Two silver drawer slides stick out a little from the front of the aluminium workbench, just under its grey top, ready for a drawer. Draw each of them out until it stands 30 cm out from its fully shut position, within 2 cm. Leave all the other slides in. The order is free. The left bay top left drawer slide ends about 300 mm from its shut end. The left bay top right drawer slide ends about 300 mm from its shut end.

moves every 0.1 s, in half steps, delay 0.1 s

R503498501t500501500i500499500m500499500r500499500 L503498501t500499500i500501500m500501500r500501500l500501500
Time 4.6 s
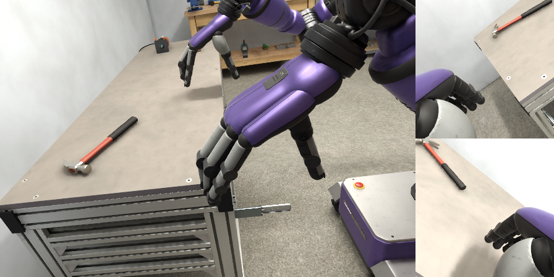C530 R490591526500600500400500500168t526482716i537682718m507683719r478684713l451681680e611568597 L517589360500600500600500500168t526518716i537318718m507317719r478316713l451319680e642589329

R509496496503496501500t500509501i500491501m500491500r500491500l500494504 L506502504499504503500t500491501i500509501m500509500r500509500l500507504
R520494490504488505500t500512501i500486501m500488500r500488500l500491505 L512506508495512504500t500488501i500514501m500512500r500512500l500508504
R533492485507480508500t500515501i500487500m500488500r500488500l500494503 L520512514492520507500t500485501i500513500m500512500r500512500
R542490482510474509500t500513500i500489500m500488500r500488500l501496502 L524516519491526510500t500487500i500511500m500512500r500512500l501507503
R548492475511470511500t500512500i500488500m500488500r500488500l501494503 L529522525490530512500t500488500i500512500m500512500r500512500l500509504
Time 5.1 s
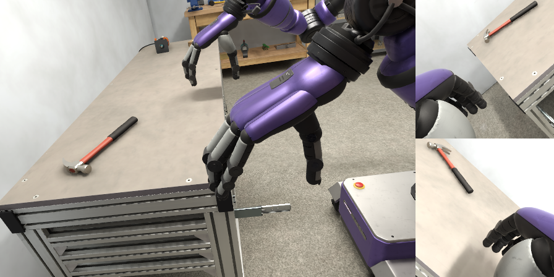C530 R495590524495600504401496489144t526498718i537666719m507669719r478670713l451672684e613569600 L519591362496600495599503488144t526502718i537334719m507331719r478330713l452332686e645590327

R557496470511466511500t500512500i500488500m500488500r500488500 L532528528490532512500t500488500i500512500m500512500r500512500l499513504
R564502465512466508500t500513500i500488500m500488500r500488500l500494503 L536532531492534512500t500487500i500512500m500512500r500512500l499512502
R564506467512468508500t500511500i500488500m500488500r500488500l500492503 L535532530492534512500t500488500i500512500m500512500r500512500l499511500
R561514464509466507500t500510500i500488500m500488500r500488500l500490504 L535532530492532512500t500490500i500512500m500512500r500512500l500507499
R559522465509466507500t500509500i500488500m500488500r500488500l500488502 L535534530491532510500t500490500i500512500m500512500r500512500l500510499
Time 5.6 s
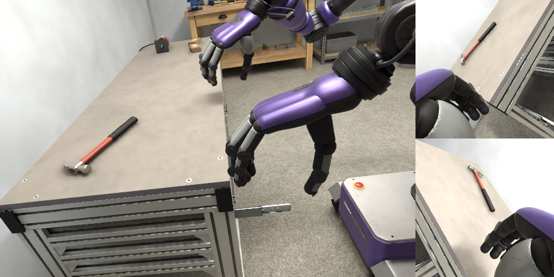C530 R509590516480597513410487458105t526517718i537646719m507649719r478649713l452659690e621572609 L527599370481597487589512456104t526483718i537354719m507351719r478351713l452353691e661594320

R557526465511468506500t500509500i500488500m500488500r500488500l500488500 L534536532491532510500t500490500i500512500m500512500r500512500l500512500
R556532466512466508500t500509500i500488500m500488500r500488500l500490499 L533536530490532512500t500491500i500512500m500512500r500512500l500511500
R551538466510466509500t500509500i500488500m500488500r500488500l500490500 L533534530492534512500t500491500i500512500m500512500r500512500l500512500
R550542468509468507500t500509500i500488500m500488500r500488500l500488500 L533534530491534510500t500491500i500512500m500512500r500512500l500512500e531494480
R544548468509466507500t500509500i500488500m500488500r500488500l500488500 L532536528491532510500t500490500i500512500m500512500r500512500l500511500
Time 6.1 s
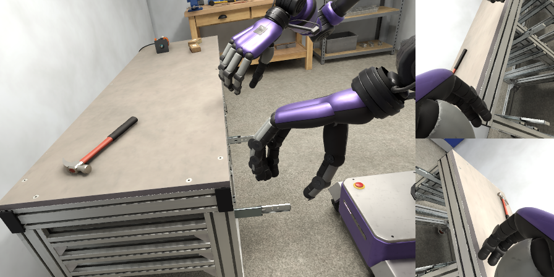C530 R523598507465592516430485430070t526531718i537626719m507629719r478629713l452640691e629575617 L534609378465593485569514429069t526468718i537374719m507371719r478371713l452372691e676593311

R540550470510466509500t500510500i500495500m500488500r500489500l500489500e518496525 L532538527491532510500t500490500i500505500m500512500r500511500l500505500
R538554471510466509500t500510500i500495500m500495500r500495500l500488500 L530538527492534512500t500490500i500505500m500505500r500505500l500503500
R532556473510466509500t500510500m500496500r500496500l500489500 L528538528492534512500t500501500i500502500m500500499r500504500
R527560475510466509500t500502499i500495499 L528540528491532510500t500493498i500507499m500503499
R522562479508466510500t501512497i500492498m500494499r500499500 L526540524491532510500t500496500i500501500m500502500
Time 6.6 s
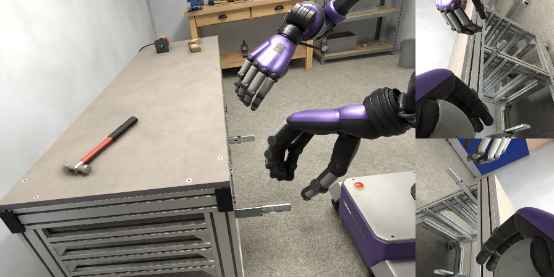C530 R532612498450586513457489410043t526546718i537615720m507616719r478617713l452621691e636575624 L541619387450586488542511410048t526457718i537384719m507382719r478383713l452380691e686589303

R519560482508466510500t500502500i500499500m500499500 L524540523491534510500
R513558484510466509500t500510499i500497500m500498499 L519538521489534511500t500502501m500499501e485478478
R505550490508468510500t499497501i500505501m500502500 L512534515491532510500t500491498i500505499m500503500e478480483
R500544494507472508500t499497501 L509530512492528507500t500499500i500499500m500501500e472480483
R497534497506476504500 L503524507494524507500e467482487
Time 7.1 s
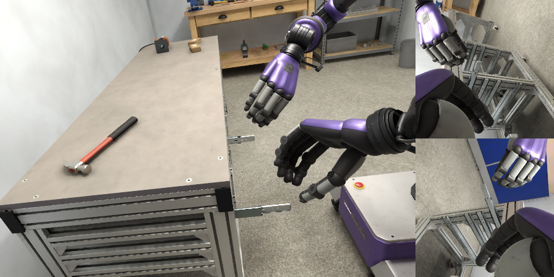C530 R534627493438578505488497401035t527552717i537613719m507614719r478616713l452619691e638572629 L545629393438579496511503401035t527449717i537388719m507386719r478384713l452380691e689582295

R496526500503482503500 L499518503495518504500
R494514502501488502500 L497510499498510501500
hold
hold
L502498499500500500500
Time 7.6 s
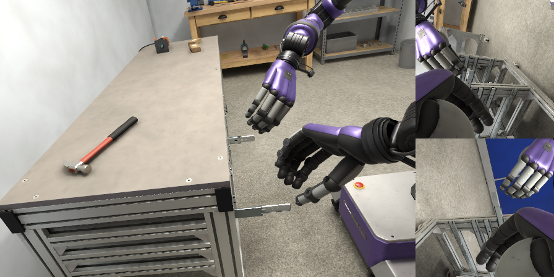C530 R533632493435576500500500400040t526549718i537615719m507615719r478616713l452619691e635567632 L545632394436577500500500400040t526451718i537385719m507385719r478384713l452380691e686578291

hold
hold
hold
hold
R504496499 L504498500
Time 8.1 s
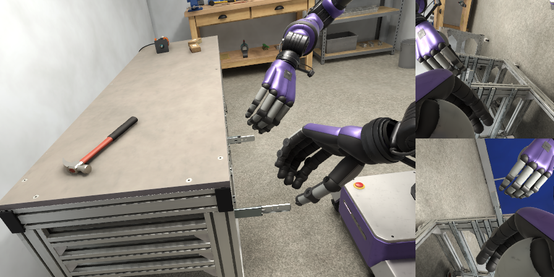C530 R533632493436577500500500400040t526549718i537615719m507615719r478616713l452619691e635567632 L545632394436576500500500400040t526451718i537385719m507385719r478384713l452380691e686578291

hold
hold
hold
R496512501t500503500i500496500m500497500r500496500l500497500 L496510500t500497500i500504500m500503500r500503500l500504500
R488524502t501506499i500497500m500499500r500494500l500495500 L487524501t500494499i500503500m500501500r500506500l500506500
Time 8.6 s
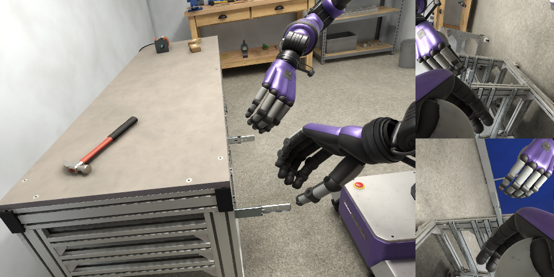C530 R533632493436577500500500400040t526549718i537615719m507615719r478616713l452619691e635567632 L545632394436576500500500400040t526451718i537385719m507385719r478385713l452380691e686578291

R480534503t500503500m500498500r500497500l500497500 L481532501t500497500i500503500m500503500r500503500l500503500
R477534500t500504500i500495500m500496500r500495500l500495500 L477534502t500497500i500505500m500505500r500505500l500505500
R477534500r500495500l500495500 L477532502t500498501r500505500l500505500
R477534500t500507500i500495500m500493500r500495500l500495500 L475532501t500493500i500505500m500505500r500505500l500505500
R477530502t500503500i500495500m500496500r500495500l500495500 L478530500t500496500i500505500m500505500r500505500l500505500
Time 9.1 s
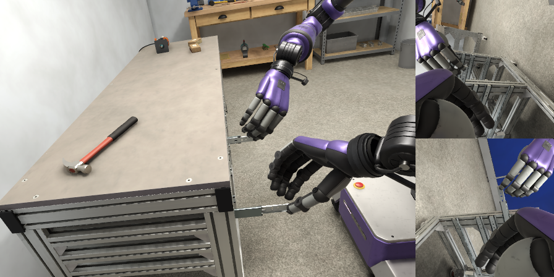C530 R526642493436577500499500400027t526556717i537608719m507609719r478607713l452611691e634569629 L538642395436577500500500400027t527446718i537392719m507392719r478393713l452389691e682581295

R481524501t500503500i500495500m500496500r500495500l500495500 L483524500t500495500i500505500m500505500r500505500l500505500
R487516499501500502500t500503500i500495500m500496500r500495500l500495500 L485516499t499496500i500506500m500505500r500505500l500505500
R491512499t500504500i500495500m500496500r500495500l500495500 L489510500t499496500i500506500m500505500r500505500l500505500
Rt500504500i500495500m500496500r500495500l500495500 Lt500495500i500506500m500505500r500505500l500505500
Rt500504500i500495500m500496500r500495500l500495500 Lt500495500i500506500m500505500r500505500l500505500
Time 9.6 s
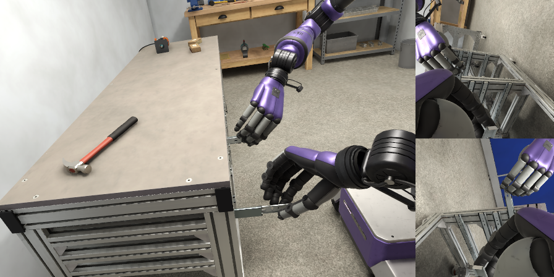C530 R521648493436577501499501400013t527562717i537600720m507602719r478600713l452603691e632570626 L534648395436577500500500400011t526438718i537401720m507400719r478401713l452397691e679583298

Rt500504500i500494500m500496500r500495500l500495500 L504498500t500495500i500506500m500505500r500505500l500506500
Rt499504500i500494500m500496500r500495500l500495500 L502500499t500495500i500501499m500505500r500505500l500505500
Rt499504500i500499499m500496500 Lt500498499i500504498m500501499r500505500l500505500
Rt500499500i500500499m500495500 Lt501485494i499511496m500504497r500504500
Rt500506498i500494498m500499499r500497500l500497500 Lt503473490i499517495m500507496
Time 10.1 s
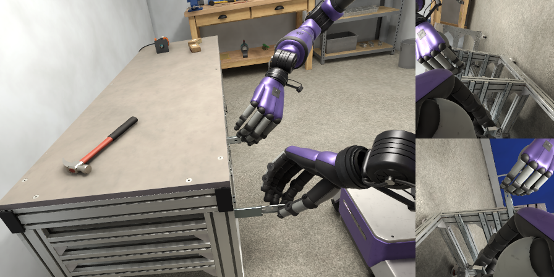C530 R522648493436576501499500400004t526566718i537596720m507596719r478592713l451596691e632570626 L534647395436576500500500400003t526433718i537404720m507403720r478409713l451405691e679583298

Rt502518494i499486496m500497498 Lt504467487i498520493m500510496
Rt503531489i499481494m500493496 L504498499
R507500502t504534487i498479492m500491496 L506498500i499520492l500501500
R522500500r500499500 L517498500
R543500501i498478492m501491496l501499500 L532498499e510508505
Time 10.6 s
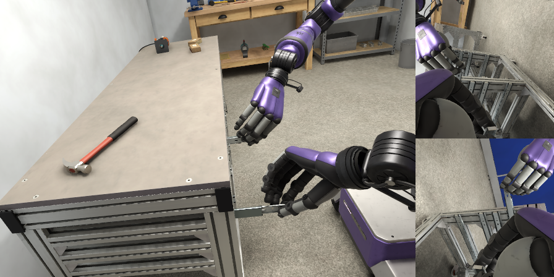C530 R522648493436577500499500400000t526569717i537595720m507596719r478590713l451593691e632570626 L534648395436577500499500400000t526431717i537405720m506405719r478410713l451407691e679583298

R568500500 L551498498
R587500499 L564498499
R596500500 L568500500
R596500500 L568500500
R594500499 L568498500499500498500e536496493
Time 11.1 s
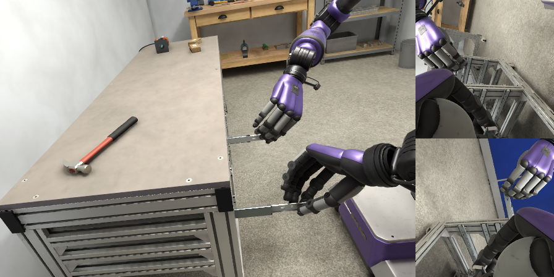C530 R542647493436576500500499400000t527568717i537594721m507596719r478589713l452592691e643575631 L549647395435576501500501400000t526432717i538406720m506405719r478410713l451407691e690582294

R592500499 L568498500
R588500501 L564500499
R579500500 L558500499
R562500500 L547498499
R545500500 L534498500
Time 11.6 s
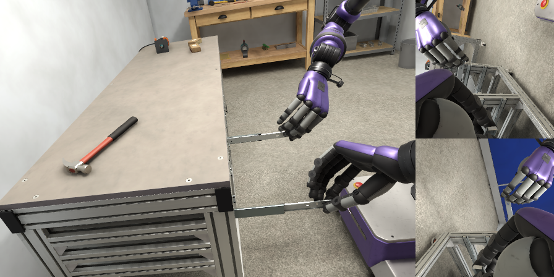C530 R565647493435576500500499400000t527568717i537594721m507596719r478589713l452592691e659580636 L566647395435576501500501400000t527432717i538406720m506405719r478410713l451407691e704577289

R523500500 L517498500
R509500501
hold
hold
hold
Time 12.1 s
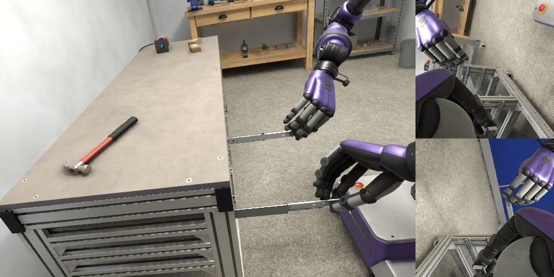C530 R569647493436576500499500400000t527568717i537594721m507596719r478589713l452592691e662581636 L569647395436577501500501400000t527432717i538406720m506405719r478410713l451407691e707576288

L502500499
hold
L499500498i497520492m501510495
hold
hold
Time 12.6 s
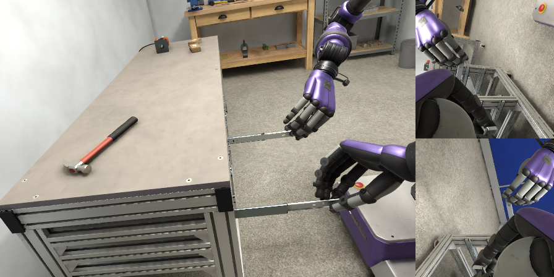C530 R569647493436577500500500400000t527568717i537594721m507596719r478589713l452592691e662581636 L569648395436577501499501400000t526431717i537405720m507405719r478410713l451407691e707576288

hold
Rt503525491i498483493m500493496 L504498499t503476491i499516494m501507496
R503498501t501508498i499494498m500498499 Lt501492497i500505498m500503499
Rt500499500i500501500m500501500r500501500l500501500 Lt500501500i500499500m500499500r500499500l500499500
Rt500498500i500502500m500502500r500503500l500503500 Lt500502500i500498500m500498500r500497500l500497500
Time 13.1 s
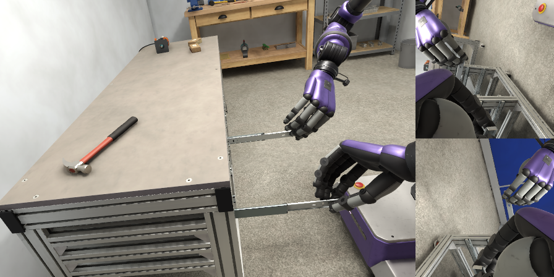C530 R570647493436577500500500400002t526568718i537595721m507596719r478589713l452592691e662581636 L569648395436577501499500400002t526432717i536404720m507404719r478410713l451407691e707576288

Rt500497500i500503500m500503500r500504500l500504500 Lt500503500i500497500m500497500r500496500l500496500
Rt500496500i500503500m500504500r500505500l500505500 L504496499t500504500i500497500m500496500r500495500l500495500
R504494500t500489500i500514499m500511500r500517500l498516500 L506494500t500512500i500486500m500489499r500483500l500488500
R510488498t500482500i500519500m500517500r500526501l498522500 L509488501t500519501i500482500m500483500r500474501l501483500
R521476498t500483500i500518499m500516500r500519500l501515500 L520476501i500483499m500484500r500480500l498479500
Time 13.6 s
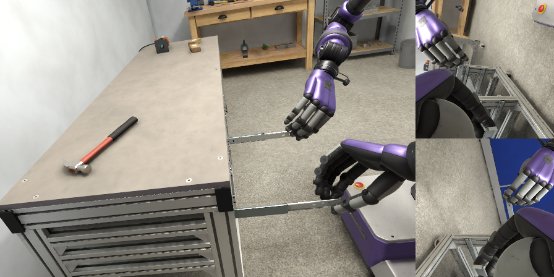C530 R570647493436576501500500400022t526558718i537606720m507606719r478603713l451606691e662581637 L570647395436577501499500400022t526442717i536394720m507394719r478396713l452396691e707575287

R532464499t500490500i500509499r500512500l501513500 L530464499r500489500l501487500e507498497
R544450498r500504499 L542450499t501503500r500497499l500491500
R553440499 L553442499i501499500
R556436500502500499500 L556436500t500501500
R553440499 L554440501
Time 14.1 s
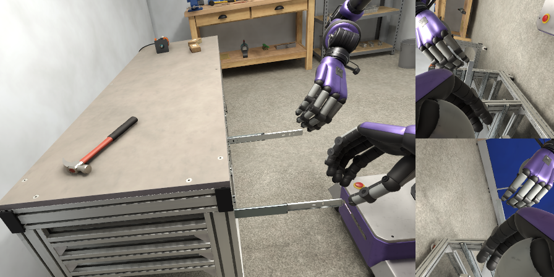C530 R580634493435576500500500400048t526545718i537619719m507619719r478620713l452623691e665579639 L580634395436577501499501400047t526455718i537381719m507381719r478380713l452377691e713569283

R542452499 L542452499e509492495
R532466499 L532468499e503500501
R518482497 L517484500e489508504
Le481514507
R502502499
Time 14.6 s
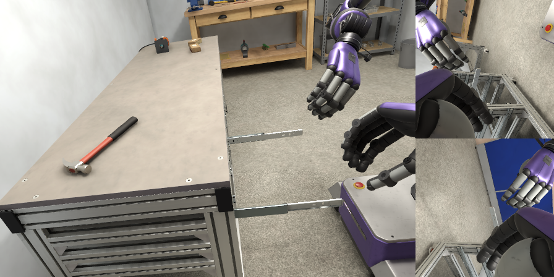C530 R589624493435576500500500400048t526545718i537619719m507619719r478620713l452623691e666578641 L588624395436577501499500400048t526455718i537381719m507381719r478380713l452377691e720563279

L502498499
hold
hold
hold
hold
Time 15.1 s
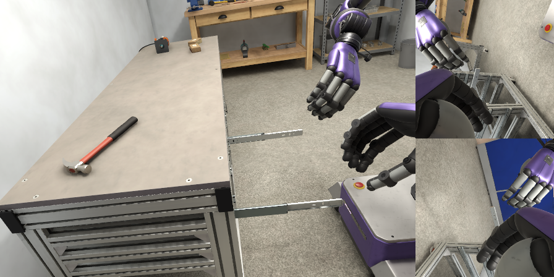C530 R588625493436577501500501400048t526545718i537619719m507619719r478620713l452623691e666579641 L588625395436577500500500400048t526455718i537381719m507381719r478380713l452377691e720563279

hold
hold
hold
hold
hold
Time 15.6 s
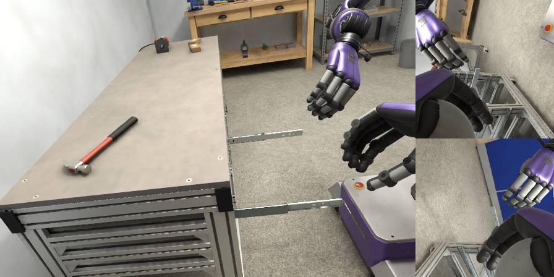C530 R589625493436577501500501400048t526545718i537619719m507619719r478620713l452623691e666579641 L588625395436577500500500400048t526455718i537381719m507381719r478380713l452377691e720563279

hold
hold
hold
hold
hold
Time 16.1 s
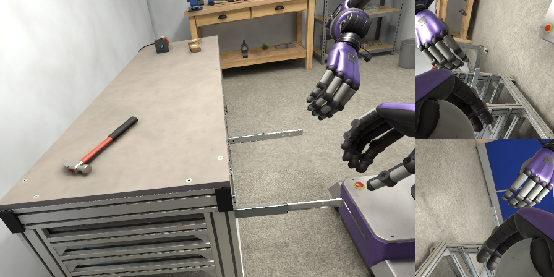C530 R588625493436577501500501400048t526545718i537619719m507619719r478620713l452623691e666579641 L588625395436577500500500400048t526455718i537381719m507381719r478380713l452377691e720563279

done
